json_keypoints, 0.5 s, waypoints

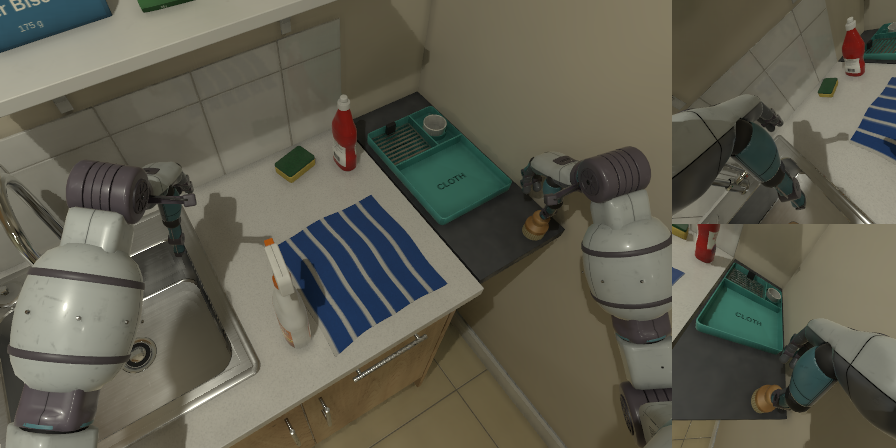R 500 -617 107, -2 -9 -100, 90 -43 2, 52, tips 21 21 153, 30 94 155, 5 94 155. L 846 56 228, 0 0 -100, -87 49 0, 119, tips 21 14 152, 30 -130 154, 6 -130 154. Base. Camera 250 103 934, 47 -32 -82, -59 -81 -3
{"right": {"points": [502.7, -605.6, 226.3, 467.4, -601.1, 106.2, 532.6, -632.2, 107.6], "thumb": [20.7, 21.4, 153.3], "index": [30.1, 94.2, 154.7], "middle": [5.4, 94.0, 154.9]}, "left": {"points": [845.8, 56.5, 348.0, 785.0, 90.5, 228.1, 906.1, 22.4, 227.9], "thumb": [21.4, 13.5, 151.9], "index": [29.9, -129.6, 153.6], "middle": [5.8, -130.1, 154.5]}, "base": [0.0, 0.0, 0.000]}

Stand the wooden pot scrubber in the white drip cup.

{"right": {"points": [476.1, -603.8, 226.4, 437.7, -599.1, 107.2, 502.9, -630.5, 106.9], "thumb": [20.9, 21.2, 153.3], "index": [30.0, 93.8, 154.6]}, "left": {"points": [845.9, 56.2, 348.3, 785.1, 90.4, 228.4, 906.3, 22.3, 228.2]}, "base": [-0.1, -0.1, 0.000]}
